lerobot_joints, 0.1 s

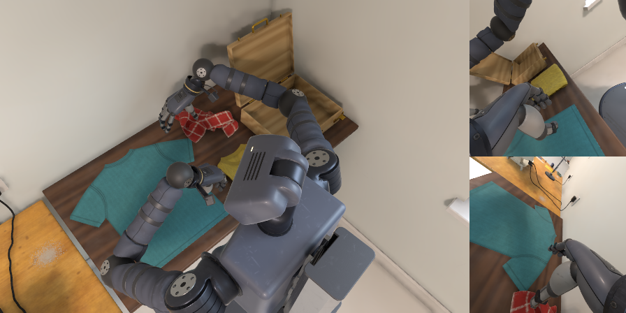R joints 68 43 -60 77 97 -74 -47, 602 -205 143, 0 0 -100, 28 96 0, 96, tips 15 -12 123, 21 106 124, 4 106 125, -13 107 122, -28 104 102. L joints 49 12 -59 122 64 -87 -4, 323 -85 143, 0 0 -100, 7 100 0, 36, tips 15 -22 124, 21 -72 125, 4 -72 125, -12 -73 122, -27 -75 109. Torso joints 635. Base. Camera -130 365 1266, 36 -44 -82, -73 -68 4
{"right_j1.pos": 67.8, "right_j2.pos": 43.0, "right_j3.pos": -59.6, "right_j4.pos": 77.2, "right_j5.pos": 97.4, "right_j6.pos": -74.2, "right_j7.pos": -47.0, "right_grip.pos": 100, "right_thumb_x.pos": 15.0, "right_thumb_y.pos": -12.1, "right_thumb_z.pos": 123.1, "right_index_x.pos": 21.1, "right_index_y.pos": 105.7, "right_index_z.pos": 124.2, "right_middle_x.pos": 4.0, "right_middle_y.pos": 106.3, "right_middle_z.pos": 125.3, "right_ring_x.pos": -12.5, "right_ring_y.pos": 106.7, "right_ring_z.pos": 121.6, "right_little_x.pos": -28.2, "right_little_y.pos": 104.4, "right_little_z.pos": 102.2, "left_j1.pos": 49.5, "left_j2.pos": 12.4, "left_j3.pos": -59.1, "left_j4.pos": 121.9, "left_j5.pos": 64.2, "left_j6.pos": -87.4, "left_j7.pos": -3.9, "left_grip.pos": 37, "left_thumb_x.pos": 15.3, "left_thumb_y.pos": -21.6, "left_thumb_z.pos": 124.1, "left_index_x.pos": 21.0, "left_index_y.pos": -72.5, "left_index_z.pos": 125.0, "left_middle_x.pos": 4.1, "left_middle_y.pos": -72.3, "left_middle_z.pos": 125.1, "left_ring_x.pos": -12.4, "left_ring_y.pos": -72.7, "left_ring_z.pos": 121.6, "left_little_x.pos": -27.4, "left_little_y.pos": -75.1, "left_little_z.pos": 109.2, "t1.pos": 634.6, "forward.pos": 0.0, "left.pos": 0.0, "turn_left.pos": 0.0}

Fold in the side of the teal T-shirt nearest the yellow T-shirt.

{"right_j1.pos": 67.3, "right_j2.pos": 42.8, "right_j3.pos": -59.7, "right_j4.pos": 77.1, "right_j5.pos": 97.3, "right_j6.pos": -74.0, "right_j7.pos": -47.6, "right_grip.pos": 100, "right_thumb_x.pos": 15.0, "right_thumb_y.pos": -6.6, "right_thumb_z.pos": 124.1, "right_index_x.pos": 21.1, "right_index_y.pos": 100.2, "right_index_z.pos": 125.2, "right_middle_x.pos": 4.0, "right_middle_y.pos": 100.3, "right_middle_z.pos": 125.3, "right_ring_x.pos": -12.5, "right_ring_y.pos": 100.7, "right_ring_z.pos": 121.6, "right_little_x.pos": -28.1, "right_little_y.pos": 100.4, "right_little_z.pos": 104.7, "left_j1.pos": 49.0, "left_j2.pos": 12.5, "left_j3.pos": -59.6, "left_j4.pos": 122.0, "left_j5.pos": 63.5, "left_j6.pos": -87.1, "left_j7.pos": -3.9, "left_grip.pos": 38, "left_thumb_x.pos": 15.4, "left_thumb_y.pos": -21.2, "left_thumb_z.pos": 124.1, "left_index_x.pos": 20.9, "left_index_y.pos": -72.7, "left_index_z.pos": 125.3, "left_middle_x.pos": 4.1, "left_middle_y.pos": -72.3, "left_middle_z.pos": 125.2, "left_ring_x.pos": -12.5, "left_ring_y.pos": -72.6, "left_ring_z.pos": 121.7, "left_little_x.pos": -27.3, "left_little_y.pos": -75.0, "left_little_z.pos": 109.2, "t1.pos": 634.5, "forward.pos": 0.0, "left.pos": 0.0, "turn_left.pos": 0.0}
